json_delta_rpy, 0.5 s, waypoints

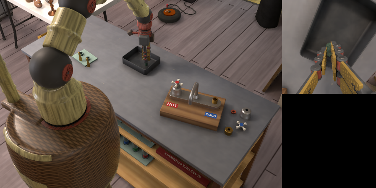R 724 109 63, 1 0 -100, 93 37 1, 9. Base. Camera -399 -636 1178, 57 40 -72, 54 -84 -4

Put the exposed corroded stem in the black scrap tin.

{"arm": {"position": {"x": 1.1, "y": -1.7, "z": 0.0}, "rotation": {"roll": -0.3, "pitch": 0.3, "yaw": -0.4}, "grip": 0.00}, "base": {"forward": 0.0, "left": -0.4, "turn_left": 0.0}}
